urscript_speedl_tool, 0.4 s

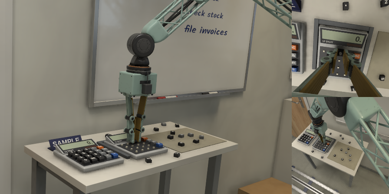R -13 399 1315, 0 100 -1, 73 0 68, 19. Base. Camera 1248, 1 19 98, 100 -8 0

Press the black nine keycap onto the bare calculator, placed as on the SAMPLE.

speedl(in_tool([0.000, 0.000, 0.000, 0.00, 0.01, 0.02]), a=5)
rq_move(206)
set_base([0.000, 0.000, 0.000])
